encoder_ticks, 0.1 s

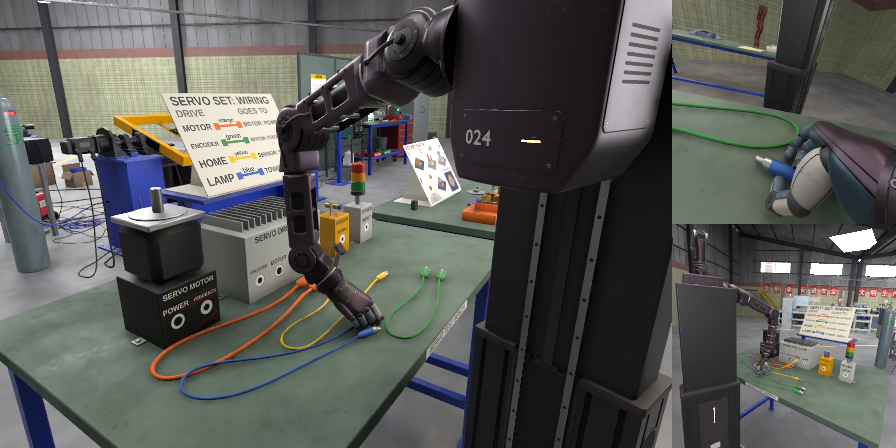R joints 17 73 -106 82 140 -40 -129, 0 -356 4, -48 -4 -88, -9 100 0, 14, tips 14 21 90, 14 58 91, 5 37 63, -8 33 55, -18 33 50. Torso joints 869. Base. Camera 527 257 471, -56 -78 -29, -81 58 -1
2246,2881,839,2979,3646,1589,586,14,14,21,90,14,58,91,5,37,63,-8,33,55,-18,33,50,869,0,0,2048

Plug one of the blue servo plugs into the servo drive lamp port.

2243,2875,841,2971,3648,1588,583,14,15,20,90,14,58,91,5,37,63,-8,33,55,-18,33,51,869,0,0,2048
